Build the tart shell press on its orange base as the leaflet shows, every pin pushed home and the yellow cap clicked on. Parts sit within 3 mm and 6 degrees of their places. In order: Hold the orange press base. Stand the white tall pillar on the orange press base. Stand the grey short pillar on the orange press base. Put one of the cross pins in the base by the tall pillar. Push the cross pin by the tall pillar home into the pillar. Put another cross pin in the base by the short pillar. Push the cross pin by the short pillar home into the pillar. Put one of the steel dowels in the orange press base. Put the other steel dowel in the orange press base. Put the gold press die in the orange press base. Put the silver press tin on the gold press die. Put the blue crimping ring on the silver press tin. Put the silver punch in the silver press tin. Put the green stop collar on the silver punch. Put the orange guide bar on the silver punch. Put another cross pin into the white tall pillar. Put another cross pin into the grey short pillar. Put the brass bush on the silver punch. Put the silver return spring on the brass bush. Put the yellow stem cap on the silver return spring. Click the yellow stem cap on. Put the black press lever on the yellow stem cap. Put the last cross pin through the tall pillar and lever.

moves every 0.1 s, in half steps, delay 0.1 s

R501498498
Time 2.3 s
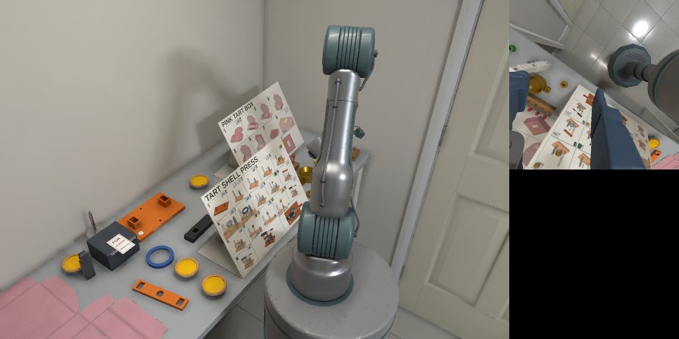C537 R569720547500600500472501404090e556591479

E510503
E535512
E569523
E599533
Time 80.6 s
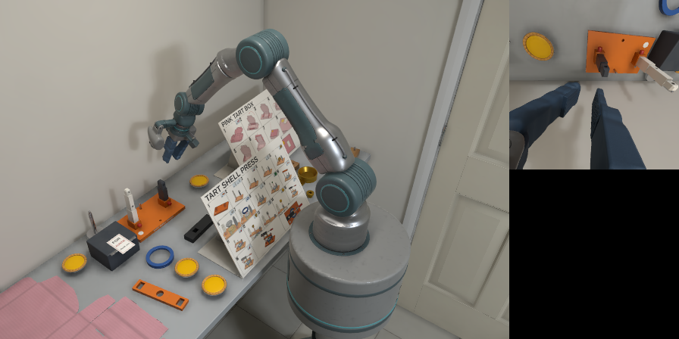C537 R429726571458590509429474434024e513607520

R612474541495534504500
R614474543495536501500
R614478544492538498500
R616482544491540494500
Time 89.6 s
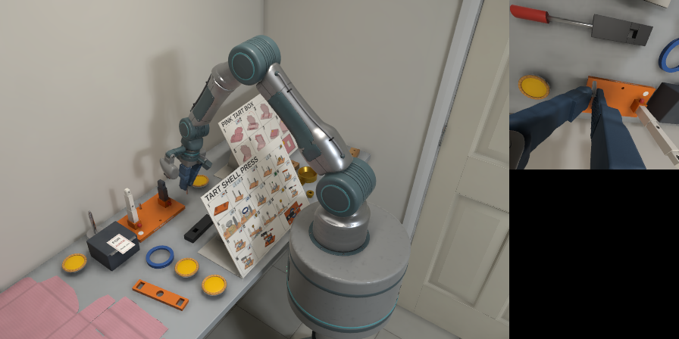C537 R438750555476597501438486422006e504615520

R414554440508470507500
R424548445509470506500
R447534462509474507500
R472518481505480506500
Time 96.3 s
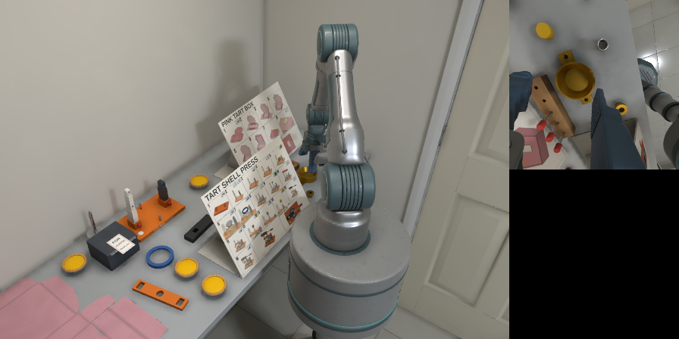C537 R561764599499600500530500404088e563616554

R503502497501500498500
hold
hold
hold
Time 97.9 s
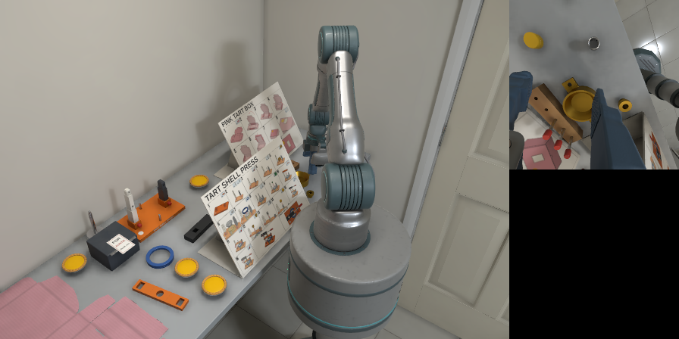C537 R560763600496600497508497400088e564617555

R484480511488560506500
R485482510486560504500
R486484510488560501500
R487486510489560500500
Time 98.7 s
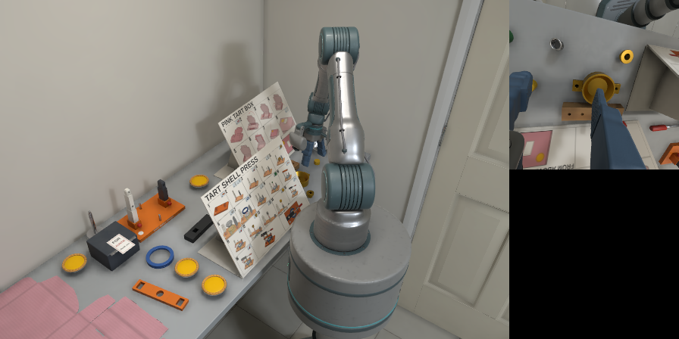C537 R553757605486598487423481439088e564618556

R491496506490560493500
R493498505490560492500
R493500506492560493500
R494502507494560492500
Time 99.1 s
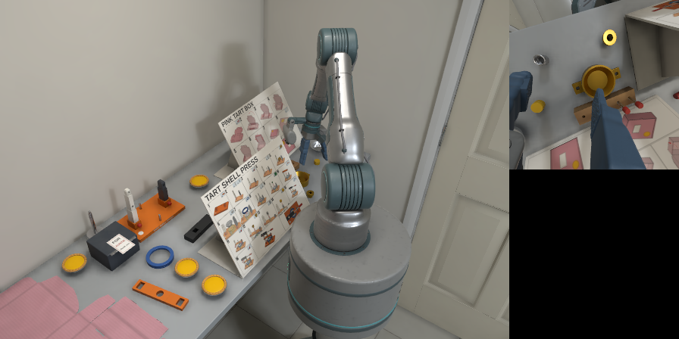C537 R551758607485598487404483480088e563619557

R495502505493560491500
R494504506494560490500
R492506505495560488500
R493508505496562489500
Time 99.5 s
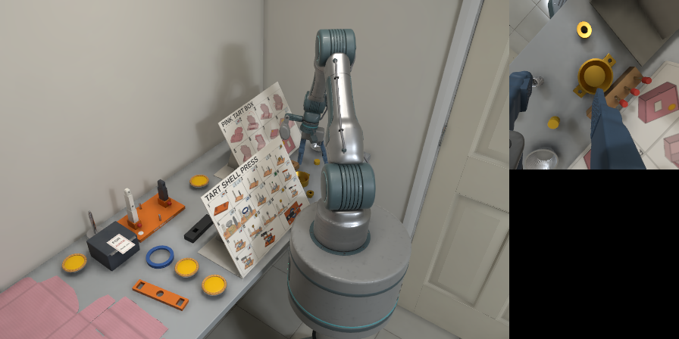C537 R550759608486598488403489520088e562620558

R494508506499562490500
R496508506499560489500
R496508505500560488500
R494508505501560489500
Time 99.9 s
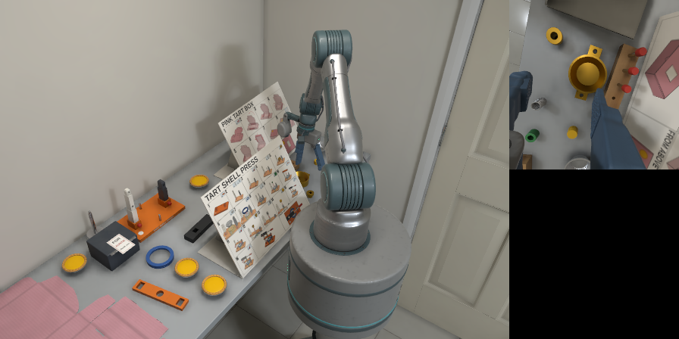C537 R548761610490599491421497562088e560621558

R493508504503560489500
R495508503504560488500
R498508503506558490500
R499506502506550492500
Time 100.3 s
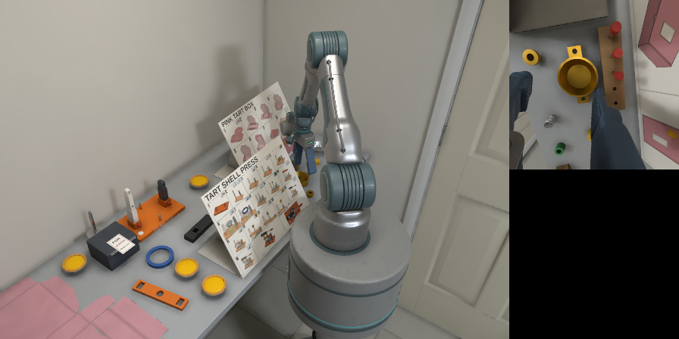C537 R547763612495600496456501590088e557622559

R500502500505536493500
R500500498503522495500
R500498498502512498500
hold
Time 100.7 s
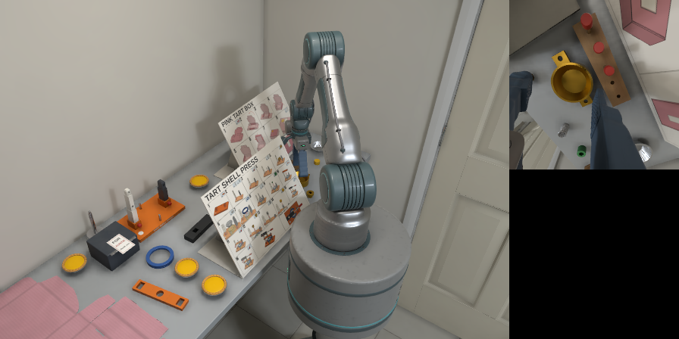C537 R546765612500600501485499599088e554622558

hold
hold
R503506496
R503518494
R501530494
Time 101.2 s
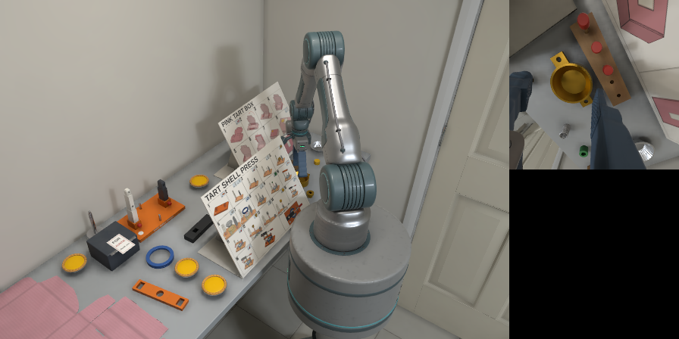C537 R546766612500600501486499599088e554623559

R501534496
R501532496
R503526494
R503518494
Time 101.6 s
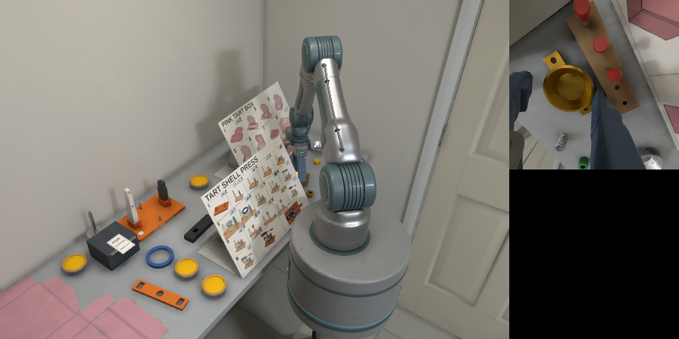C537 R546773612500600501486499599088e554627562

R501512494500500500460
R500504498502500500460
R500498498502500500460
R502496498500500500460
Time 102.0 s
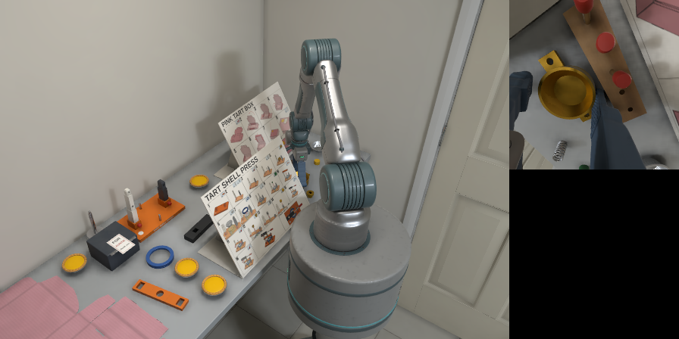C537 R546776611500600501486499599083e554629563

R502496498500500500490
R502496498500500500490
R500494498500498500490
R500486498
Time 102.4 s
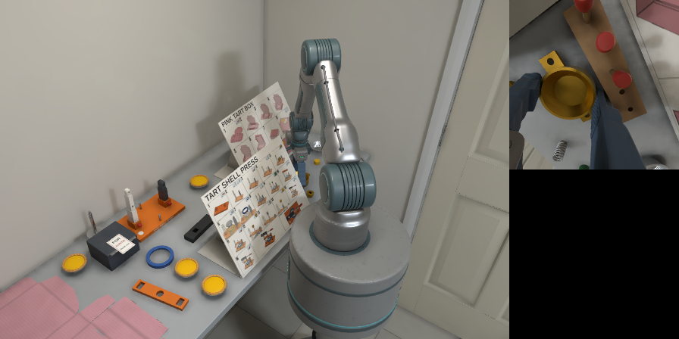C537 R547776611500600501486499599078e554630563

R501470496500496500500
R501442492498486500500
R500416490494474499500
R489388496496460497500
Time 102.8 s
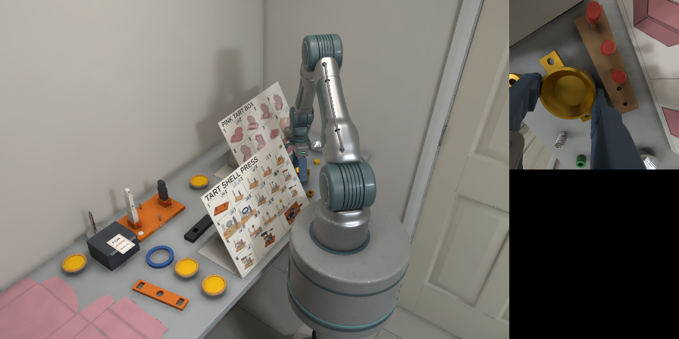C537 R546768610500600501478499597078e554625561

R478376505499450498500
R468378514503442497500
R458388520506438496500
R451398519507436497500
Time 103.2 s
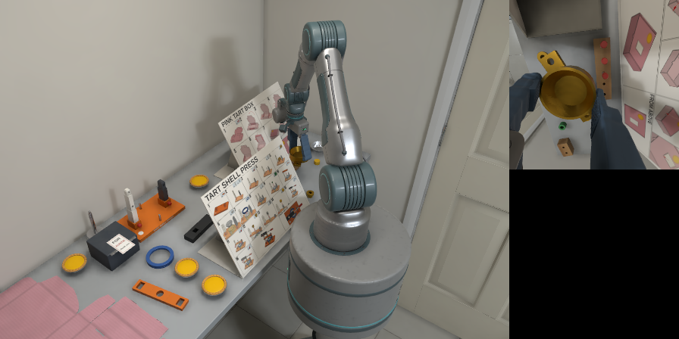C537 R541744612502600503442499582078e553611549

R448408514507436498500
R443418511507436496500
R440426503506438495500
R436436493506438494500
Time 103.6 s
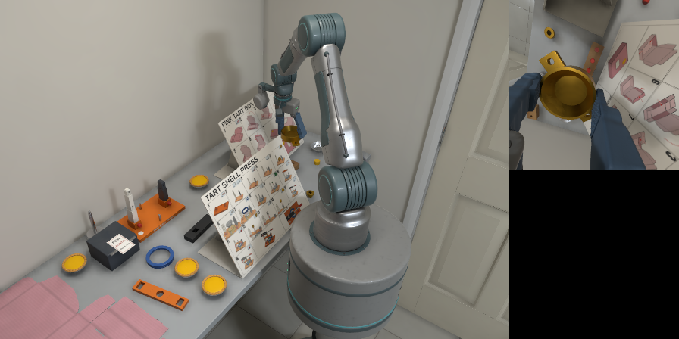C537 R529726615502600510411498545078e549604539

R435442487504436494500
R435448480504436493500
R435454472503436491500
R432462463502436492500
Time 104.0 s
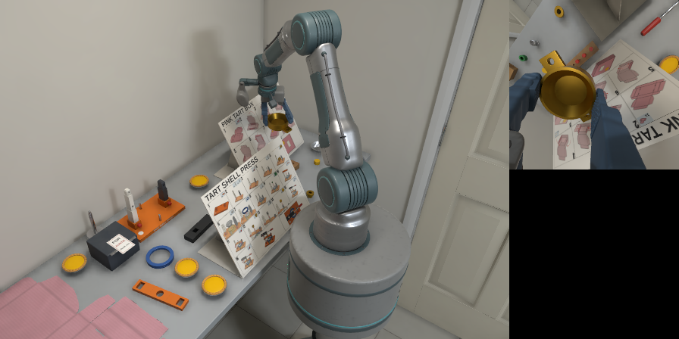C537 R514715613501599514400502498078e545599531

R431468456501436492500
R433476451498436491500
R433478448497438490500
R432484442498438490500
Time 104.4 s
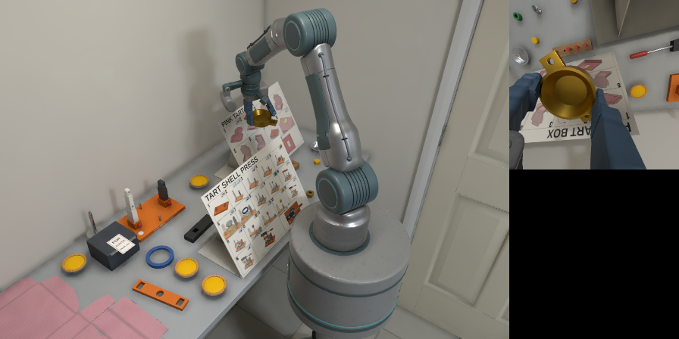C537 R497710602501599514416508446078e539597524

R433488438498436492500
R433492437499436492500
R433492437497436491500
R433496435499436491500
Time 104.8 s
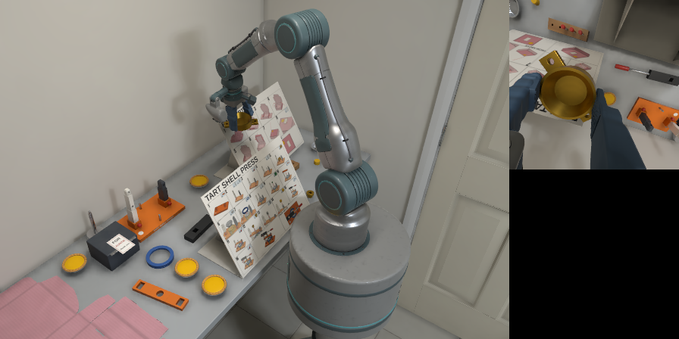C537 R484709591500599513446511416078e535596519

R434498434498436492500
R434502432497438493500
R433504433498438494500
R432506435499436494500
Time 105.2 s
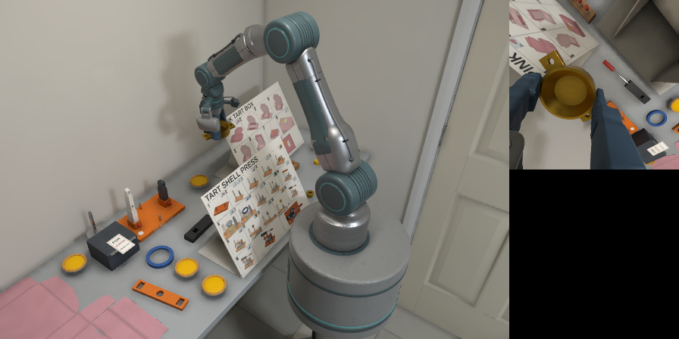C537 R469710577501599511492511401078e529596515

R433508435498436494500
R432512437499436494500
R432512441499436496500
R431514445499438497500
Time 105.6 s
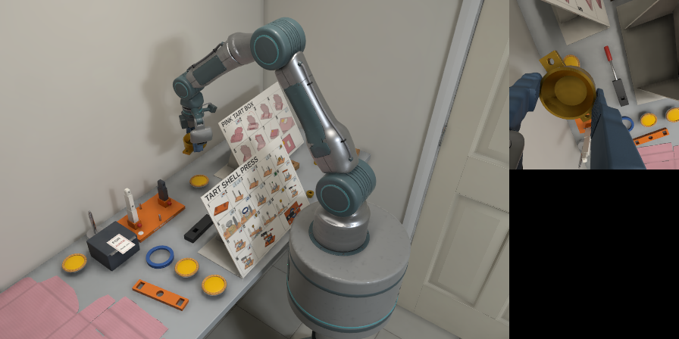C537 R452714562501600509546508412078e518600511

R430516448499438497500
R429520455498436499500
R426522463498436499500
R429528472499436501500
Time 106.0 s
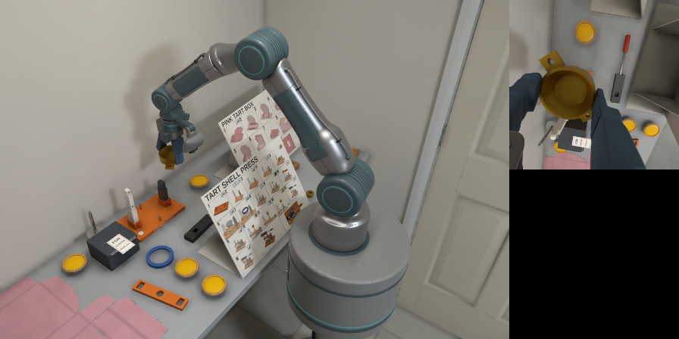C537 R438719553500600507579505439078e511604509

R433538481498436501500
R442554488498438501500
R449574496496440500500
R465596498494446499500
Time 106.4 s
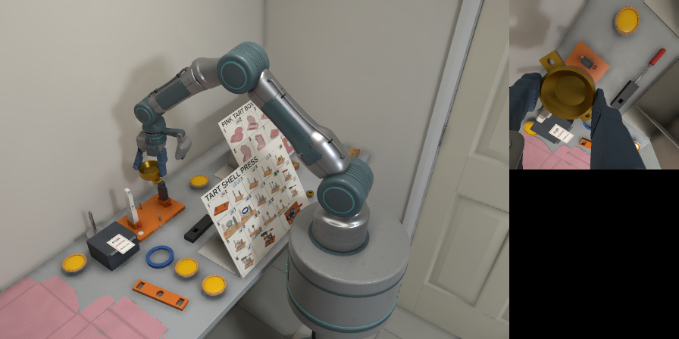C537 R424730549499600505598502482078e499614510

R480610501494454499500
R492612500496468500500
R498602500498482502500
R502572500500492502500
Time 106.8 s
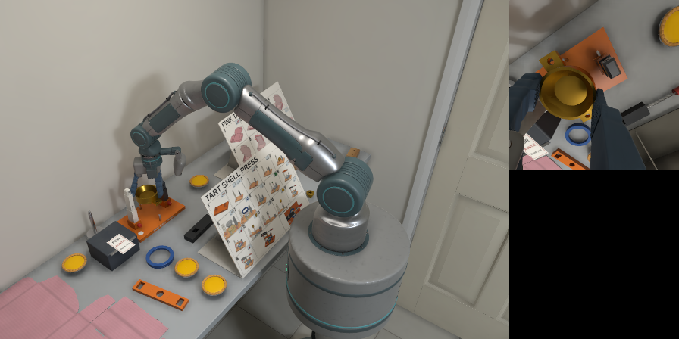C537 R419754549501600500599499513078e488630515

R502542500
R502514500
hold
hold
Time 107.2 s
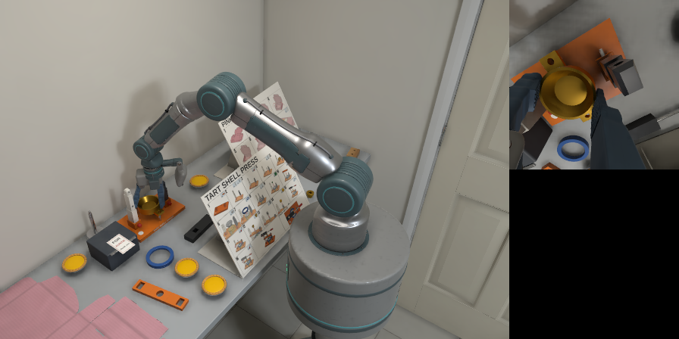C537 R419763549501600500599499515078e485637517

hold
R498498498499500504500
R496502497
R498506498499500504500
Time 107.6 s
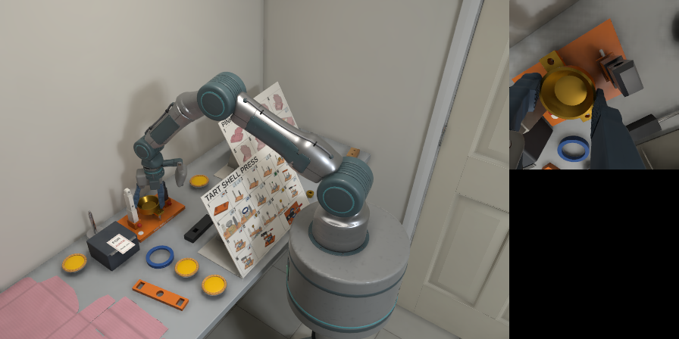C537 R419764549500600500599500515078e485637517

R500506498
R502506498
R502504498
hold
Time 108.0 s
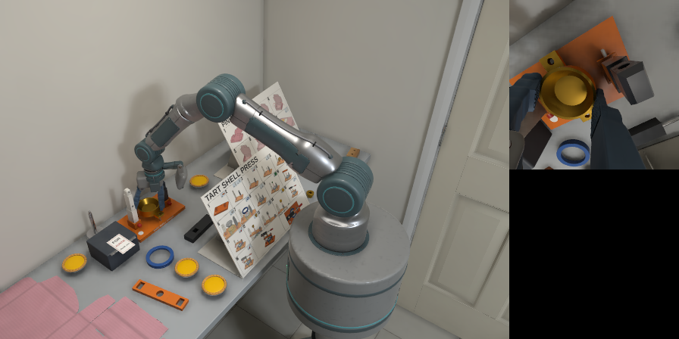C537 R419766549499600500599501515078e484639518

hold
hold
hold
R502506498
R502520498
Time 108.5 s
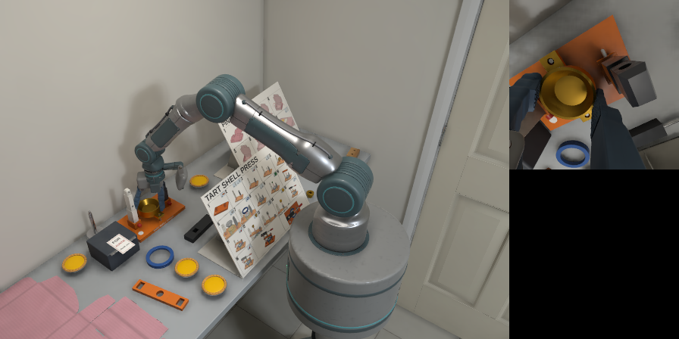C537 R419767549499600500599501515078e484639518

R502522498
R500516498500500500511
R502506498
hold
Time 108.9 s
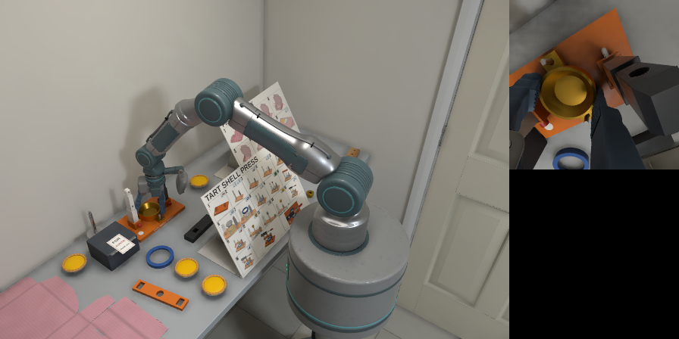C537 R419772549500600500599500515078e482643519

hold
hold
R504490499
R509476497
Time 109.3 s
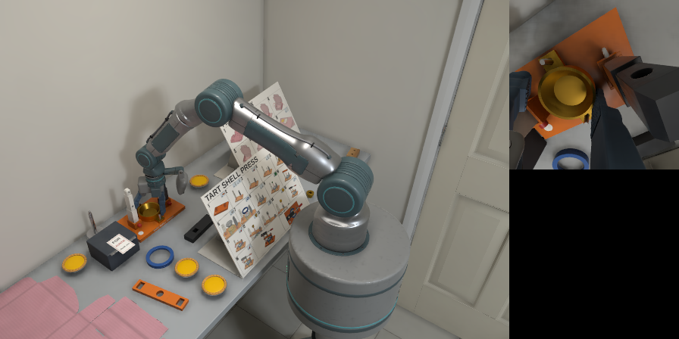C537 R419772549500600500599501515089e482643519

R521452497498506500500
R535432495495512495500
R557416499493516493500
R576410504493520493500
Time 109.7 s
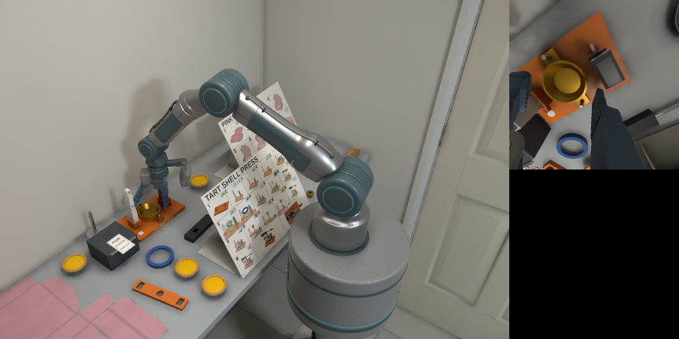C537 R424761549501600497600499509089e486635518

R585408510494522496500
R588410515494524496500
R586414519494528496500
R588416525494530496500
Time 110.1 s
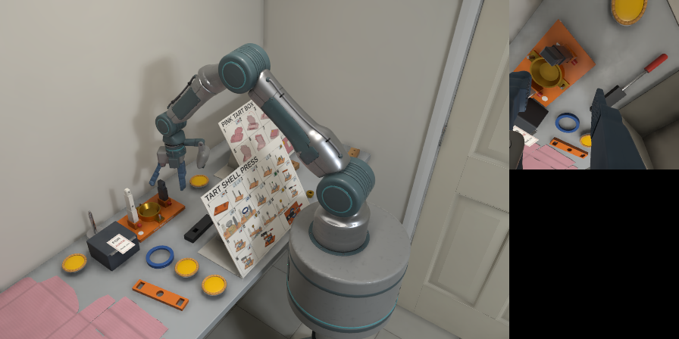C537 R442742552503600493600497492089e500618518

R590418530496532496500
R591420533496534499500
R589424539496538499500
R591430543498542499500
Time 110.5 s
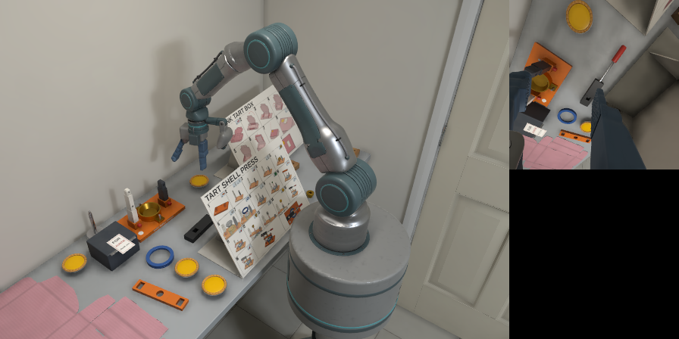C537 R461725558500599489595496468089e516604518

R593438552497544499500
R596448556495546498500
R595462562493550497500
R597476566492554496500
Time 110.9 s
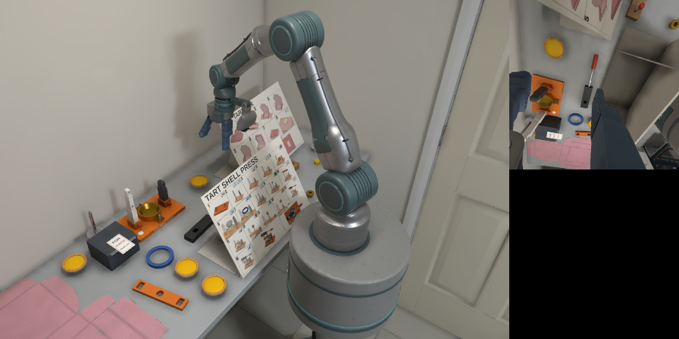C537 R481713570496599486579494439089e532597518

R596492570492554494500
R594506572490554493500
R591524572489552492500
R589536573489550491500
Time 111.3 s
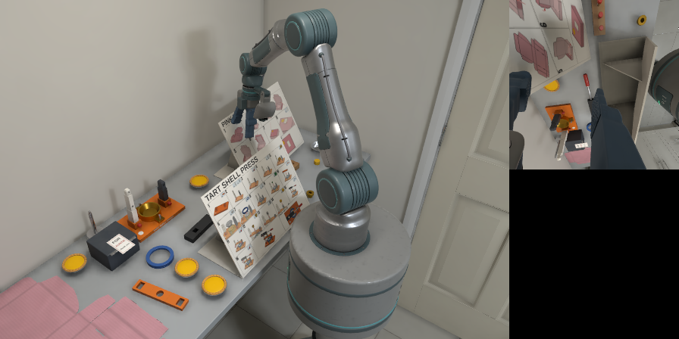C537 R501713586493598481547486413089e541597526

R583546573489548491500
R579550571491544490500
R578556572494542492500
R576556574495540493500
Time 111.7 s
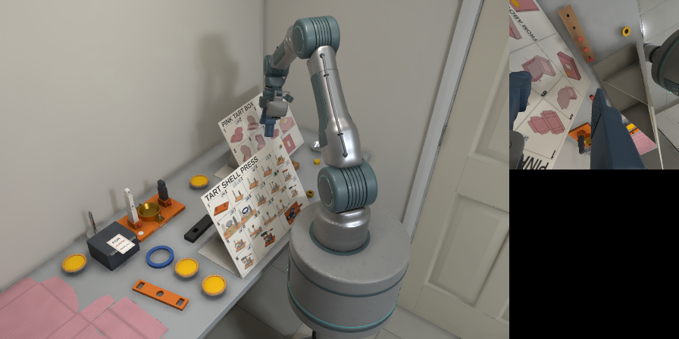C537 R519723602491596475514476404089e546606541

R575558573496536494500
R573558575498534494500
R574558575502532494500
R574556576503530493500
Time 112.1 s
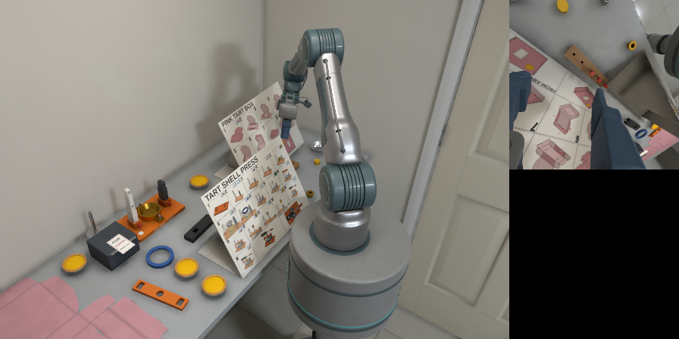C537 R537738621488596475483473405089e556623559

R575554577505528495500
R576556575505526495500
R578556574506524494500
R579554573506522493500
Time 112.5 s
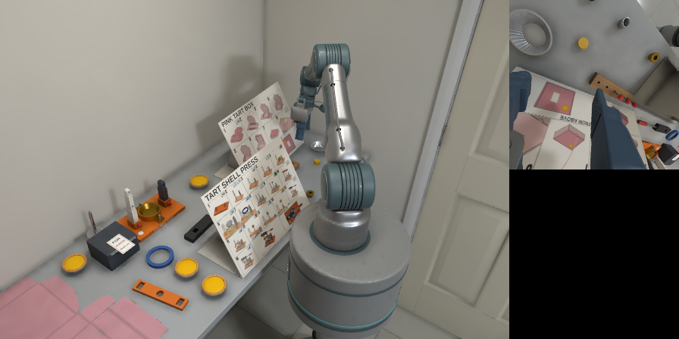C537 R551748636487597478465475410089e562635567

R578550565506520493500
R572546554504516494500
R554534537503512494500
R532522521502510495500
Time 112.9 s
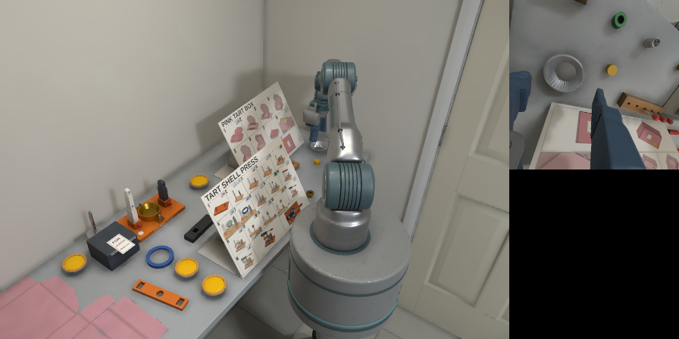C537 R567759649488598482452478415089e570652575

R513508506
hold
hold
hold
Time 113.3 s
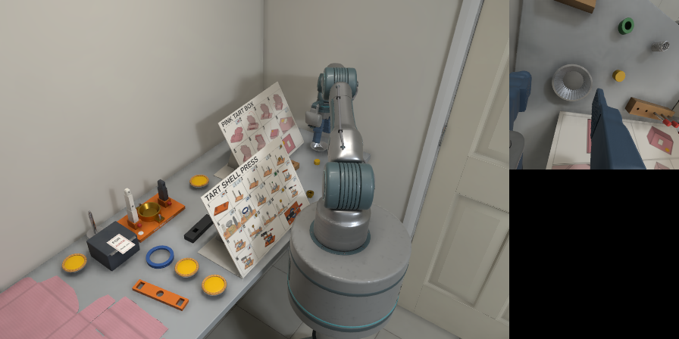C537 R570761651489598482449479417089e572657576

R501506497
R500518496
R499528494
R499532494
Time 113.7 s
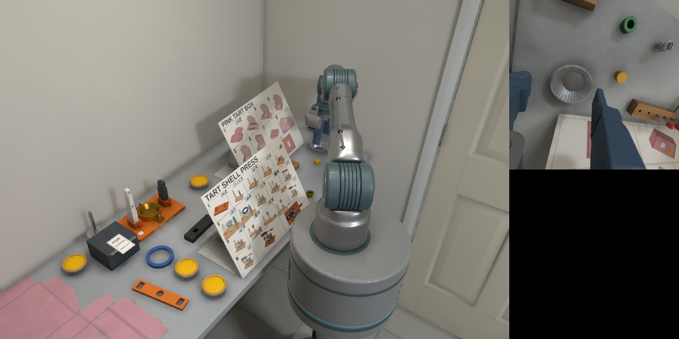C537 R569765651489598482449479417089e572660577

R499532494
R499528494
R500518496503500501500
R501512494503500501483
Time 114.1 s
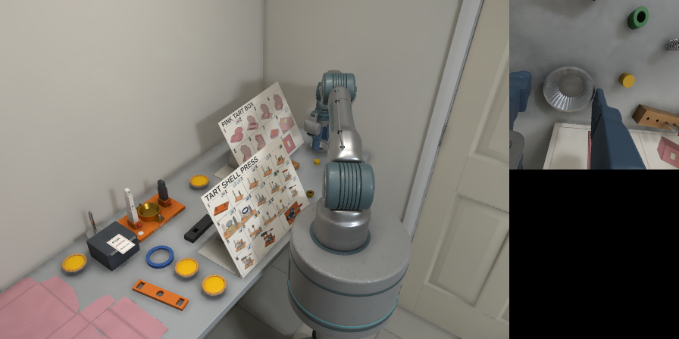C537 R569771650489598483449479417089e572663578

R502504496
R501500497500500500500
hold
R500496496
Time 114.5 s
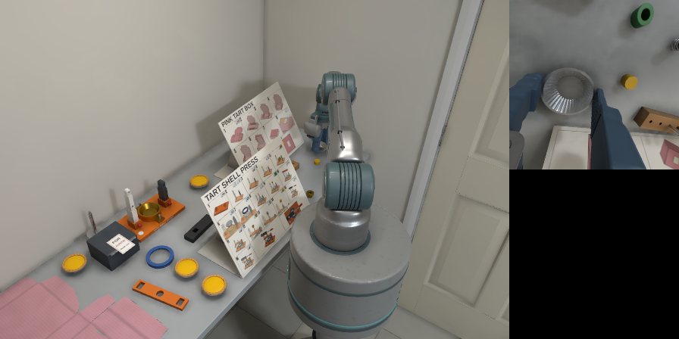C537 R569773650489598483449480417076e572663578

R499488494
R496476490
R481460474
R462448458
